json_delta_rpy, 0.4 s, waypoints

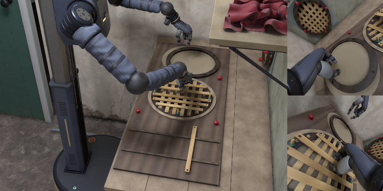R 488 41 51, 14 -1 -99, 7 100 0, 5, tips 15 33 124, 16 61 125, 7 45 63, -10 42 56, -22 42 51. L 468 362 124, 0 0 -100, -100 6 0, 12, tips 15 -28 124, 15 -66 126, 6 -44 74, -10 -40 66, -21 -39 60. Base. Camera 541 -1525 1285, -12 76 -63, 99 15 -1

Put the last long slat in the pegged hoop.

{"right": {"position": {"x": -0.5, "y": -1.1, "z": -0.8}, "rotation": {"roll": 0.1, "pitch": 0.0, "yaw": -0.1}, "grip": 0.00, "thumb": {"thumb_x": 0.9, "thumb_y": 10.5, "thumb_z": -3.2}, "index": {"index_x": 1.5, "index_y": -10.1, "index_z": -3.4}, "middle": {"middle_x": 0.0, "middle_y": 0.0, "middle_z": -0.1}, "ring": {"ring_x": -0.1, "ring_y": 0.2, "ring_z": -0.4}, "little": {"little_x": 1.0, "little_y": -1.0, "little_z": 1.0}}, "left": {"position": {"x": -0.1, "y": 0.3, "z": 0.1}, "thumb": {"thumb_x": -0.2, "thumb_y": 0.1, "thumb_z": 0.0}, "index": {"index_x": -0.4, "index_y": -0.2, "index_z": -0.1}, "middle": {"middle_x": -0.1, "middle_y": -0.2, "middle_z": -0.4}, "ring": {"ring_x": 0.0, "ring_y": 0.0, "ring_z": -0.6}, "little": {"little_x": 0.7, "little_y": -0.1, "little_z": -0.5}}, "base": {"forward": -0.1, "left": 0.0, "turn_left": 0.0}}
